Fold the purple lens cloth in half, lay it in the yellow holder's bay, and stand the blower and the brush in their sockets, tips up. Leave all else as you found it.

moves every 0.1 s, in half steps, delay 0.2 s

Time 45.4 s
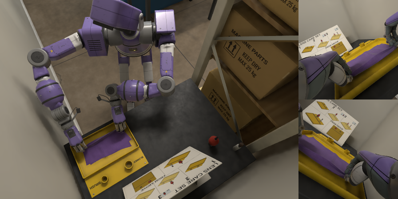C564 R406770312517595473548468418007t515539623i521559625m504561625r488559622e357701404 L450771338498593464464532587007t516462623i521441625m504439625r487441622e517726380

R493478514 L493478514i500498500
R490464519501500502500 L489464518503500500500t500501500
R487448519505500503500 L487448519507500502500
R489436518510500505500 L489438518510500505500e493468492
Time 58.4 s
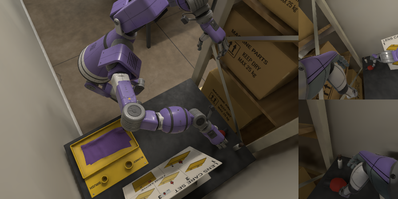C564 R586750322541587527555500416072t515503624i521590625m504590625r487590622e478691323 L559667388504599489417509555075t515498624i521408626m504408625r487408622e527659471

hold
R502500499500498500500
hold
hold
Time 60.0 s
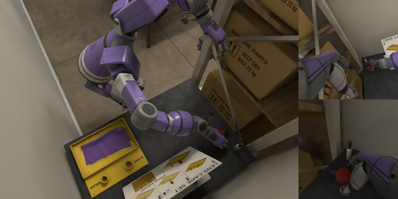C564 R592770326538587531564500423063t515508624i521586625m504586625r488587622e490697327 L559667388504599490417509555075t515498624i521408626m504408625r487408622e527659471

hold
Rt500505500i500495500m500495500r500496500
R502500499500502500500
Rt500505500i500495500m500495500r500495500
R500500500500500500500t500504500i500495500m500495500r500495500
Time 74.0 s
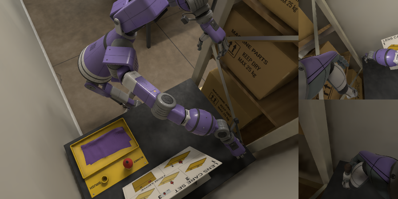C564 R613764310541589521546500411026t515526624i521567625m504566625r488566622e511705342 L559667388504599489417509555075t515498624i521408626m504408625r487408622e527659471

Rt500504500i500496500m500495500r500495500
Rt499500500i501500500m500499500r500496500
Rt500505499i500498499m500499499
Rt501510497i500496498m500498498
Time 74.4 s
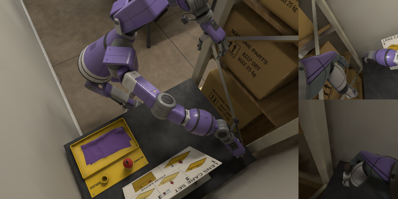C564 R613764310541589521546500411020t515528625i521563625m504561626r488560622e511705342 L559667388504599489417509555075t515498624i521408626m504408625r487408622e527659471

Rt501512496i499494498m500497498
R500498500t501511497
R500486500i500493499m501496499r500499500
R500472500
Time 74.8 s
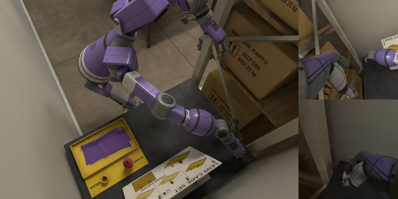C564 R613764310541589521546500411018t515530624i521563625m504562625r488558622e511705342 L559667388504599490417509555075t515498624i521408626m504408625r487408622e527659471

R498458501i500493498
R494448502m500495498
R480450507
R461458513500504500500
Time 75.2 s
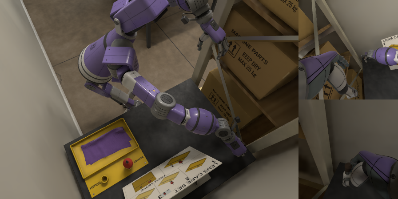C564 R613759310541589521546500411018t515530624i521563626m504561626r488557622e511702341 L559667388504599490417509555075t515498624i521408626m504408625r487408622e527659471

R440468523500506500500
R427476529501506502500
R421482532501506502500
R419482532501506502500e422490460
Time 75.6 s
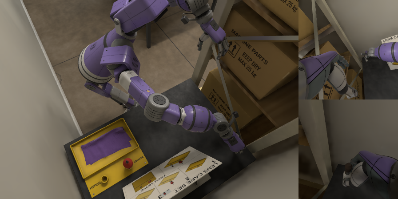C564 R606750313541589520544500410017t515530624i521563625m504561625r488557622e501693334 L559667388503599489417509555075t515498624i521408626m504408625r487408622e527659471

R413480526500508500500e417504461
R408478520500508500500
R399476512501510502500
R395476505501510502500
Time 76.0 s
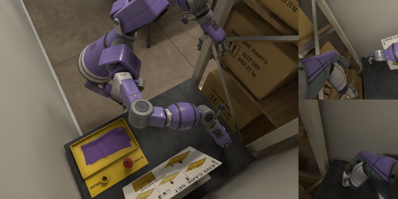C564 R589746319542589518539500408017t515530624i521563625m504561625r488557622e484690326 L559667388503599489417509555075t515498624i521408626m504408625r487408622e527659471

R391478497500510503500
R390478490500512503500
R391478479501512502500
R390480469501512502500
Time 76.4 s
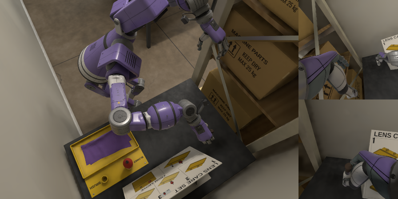C564 R567741320544589514532499405017t515530624i521563625m504561625r488557622e463697319 L559667388503599489417509555075t515498624i521408626m504408625r487408622e527659471

R391484460501512502500
R394486455500512503500e426582522
R397488450500512503500e430568527
R399490445500512503500
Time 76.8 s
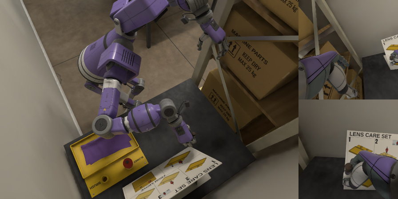C564 R544736315546588511523500403017t515530624i521563625m504561625r488557622e444715320 L559667388503599489417509555075t515498624i521408626m504408625r487408622e527659471

R395494441500512503500
R400496441500512503500
R402502440501512502500
R400504438501512502500e452536537
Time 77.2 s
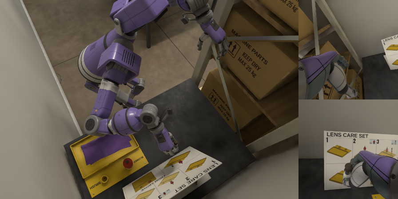C564 R522734304546589507515500401017t515530624i521563625m504561625r488557622e431729327 L559667388504599489417509555075t515498624i521408626m504408625r487408622e527659471

R403508441498512501500e455528537
R402510443498512501500e458526537
R403514444500512500500
R401518448500512500500
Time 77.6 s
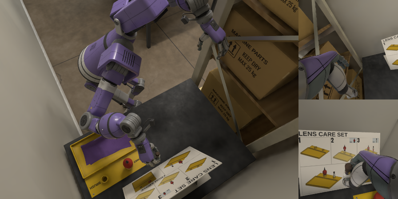C564 R501734291546589503506500400017t515530624i521563625m504561625r488557622e421738335 L559667388504599489417509555075t515498624i521408626m504408625r487408622e527659471

R401524454498512501500
R398528457498512501500
R398530462500512500500
R396534466500512500500
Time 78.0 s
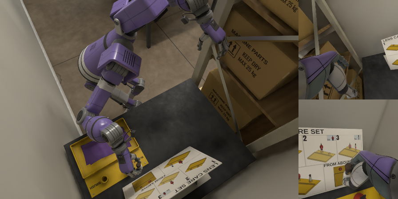C564 R481738280546589499498500400017t515530624i521563625m504561625r488557622e414743343 L559667388504599489417509555075t515498624i521408626m504408625r487408622e527659471

R397538476498512501500
R398542484498512501500
R400544489500510500500
R408540493500510500500
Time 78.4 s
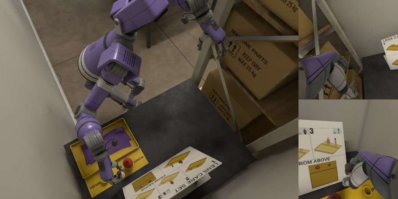C564 R459745273546589495489500401017t515530624i521563625m504561625r488557622e408748352 L559667388504599489417509555075t515498624i521408626m504408625r487408622e527659471

R429532496
R452522497501506502500
R477510499
hold
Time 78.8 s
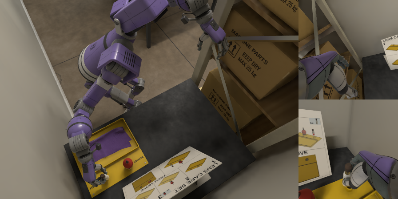C564 R440754271545589492483500401017t515530624i521563625m504561625r488557622e404751360 L559667388504599489417509555075t515498624i521408626m504408625r487408622e527659471

R500500500498500501500
hold
hold
R502502499
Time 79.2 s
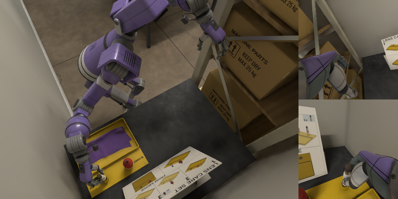C564 R437755271545589491482500402017t515530624i521563625m504561625r488557622e403751361 L559667388504599489417509555075t515498624i521408626m504408625r487408622e527659471

R503504497
R503508497
R502512496498500501500
R500518497
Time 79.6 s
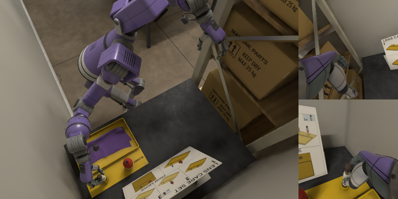C564 R437755270545589491482500402017t515530624i521563625m504561625r488557622e403752361 L559667388504599490417509555075t515498624i521408626m504408625r487408622e527659471

R502522499
R500526500
R500528500
R500522500
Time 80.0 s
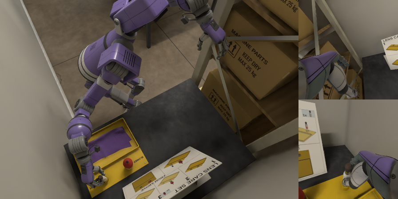C564 R438760270544589491482499402017t515530624i521563625m504561625r488557622e404753362 L559667388504599490417509555075t515498624i521408626m504408625r487408622e527659471

R500514500
R500506500
hold
R500502500
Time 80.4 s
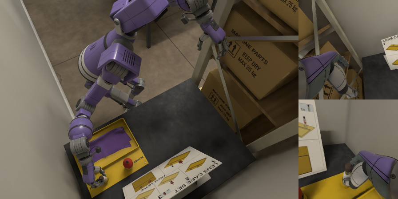C564 R438763270544589491482499402017t516530624i521563625m504561625r488557622e405755364 L559667388504599489417509555075t515498624i521408626m504408625r487408622e527659471

hold
Rt501508498i499495499m500497499
Rt500503500i500498500m500499500
Rt500499500i500501500m500501500r500501500
Rt500499500i500501500m500501500r500502500
Rt500498500i500502500m500502500r500503500
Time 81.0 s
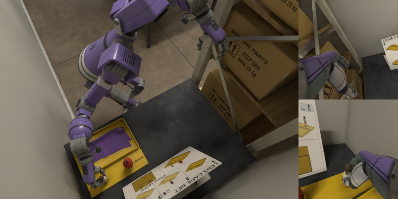C564 R438763270544589491482499402018t516529624i521563625m504561625r488557622e405755364 L559667388504599489417509555075t515498624i521408626m504408625r487408622e527659471

Rt500498500i500503500m500503500r500503500
R500498500t500494500i500506500m500508500r500507500
R496490501t500489500i500511500m500513500r500515500
R491480502t499485500i500515500m500516500r500520500
